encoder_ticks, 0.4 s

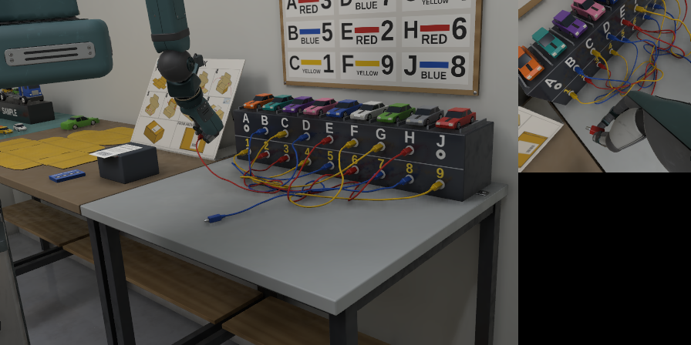R joints -44 60 112 -23 112, 432 390 112, 5 82 -57, 54 -50 -67, 0, tips 16 36 124, 17 57 126, 6 45 63. Torso joints 809. Base. Camera -28 -909 407, 41 87 -28, 89 -44 -7
1552,2736,3323,1786,3325,0,16,36,124,17,57,126,6,45,63,809,0,0,2048

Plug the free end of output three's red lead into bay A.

1572,2774,3093,2109,3538,0,19,62,113,21,30,113,6,45,63,809,0,0,2048
